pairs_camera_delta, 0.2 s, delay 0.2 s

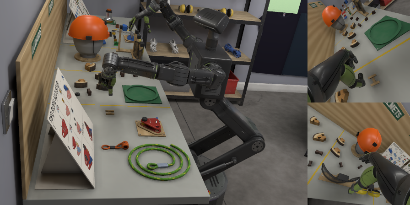R -85 -443 2190, -12 89 43, -99 -11 -5, 96, tips 15 -12 123, 21 106 124, 4 106 125, -13 107 122, -28 104 102. L -206 -45 1670, -12 88 46, 18 47 -86, 22, tips 17 -21 107, 17 -73 108, 7 -44 74, -10 -40 66, -21 -39 59. Base. Camera 1659, 12 -89 -44

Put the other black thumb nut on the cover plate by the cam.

R: position x=+0 y=+0 z=+0 thumb thumb_x=+0 thumb_y=+0 thumb_z=+0 | L: position x=-84 y=-28 z=+53 rotation rx=+3.7 ry=-28.2 rz=-14.2 grip=+1 thumb thumb_x=+0 thumb_y=+0 thumb_z=+0 index index_x=+0 index_y=+0 index_z=+0 middle middle_x=+0 middle_y=+0 middle_z=-1 ring ring_x=+0 ring_y=+1 ring_z=+0 little little_x=+0 little_y=+0 little_z=+0 | base forward=+0 left=+0 turn_left=+0.0
